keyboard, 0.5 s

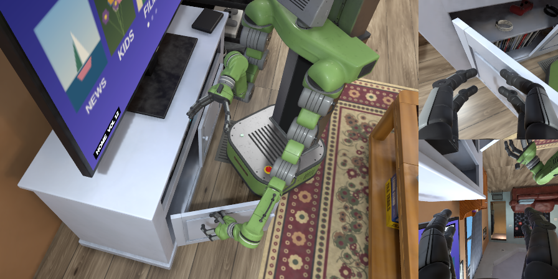R 0 1002 754, -42 34 -84, 90 0 -44, 126, tips 18 -74 147, 18 74 147, -18 74 147, -18 -74 147. L 9 1376 502, -56 71 42, 59 -1 81, 40, tips 18 28 147, 18 -28 147, -18 -28 147, -18 28 146. Camera 1821, 0 83 56, 100 0 0

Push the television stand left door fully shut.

L> a4 f3 w50 i1 q2 l1
